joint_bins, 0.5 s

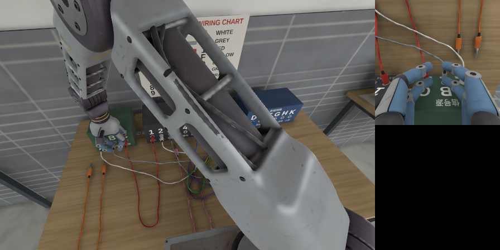R joints -40 48 93 0 39 -52, 705 394 83, -1 0 -100, -3 100 0, 18, tips 18 -17 147, 18 17 147, -18 18 147, -18 -18 147. Torso joints 486. Base. Head -10 47. Camera 251 177 637, 67 -12 -73, -17 -99 0

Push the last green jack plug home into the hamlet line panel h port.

156 100 184 131 103 99 65 128 124 128 128 132 128 128 132 128 128 124 128 128 128 128 128 128 128
